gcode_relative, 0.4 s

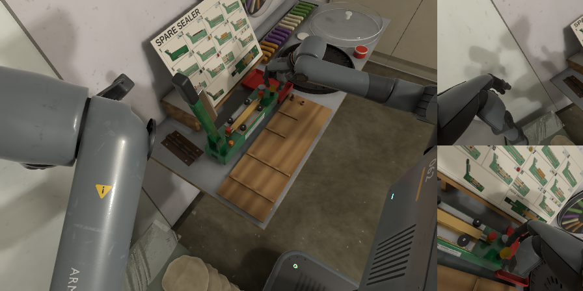R 519 -493 957, 0 0 -100, 96 -26 0, 15, tips 17 25 123, 25 68 125, 6 45 68, -13 41 62. L 583 167 1311, 0 0 -100, -100 0 0, 96, tips 17 13 122, 29 -106 123, 6 -107 125, -18 -107 121. Base. Camera 265 213 1660, 34 -44 -83, -85 -53 -7

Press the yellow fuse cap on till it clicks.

T1 G91 G1 X-19.0 Y0.0 Z15.6 A0.0 B0.0 C0.0 S15.6
T1 M100 (middle) 0.0 -1.1 4.6
T1 M100 (ring) 0.1 0.3 1.0
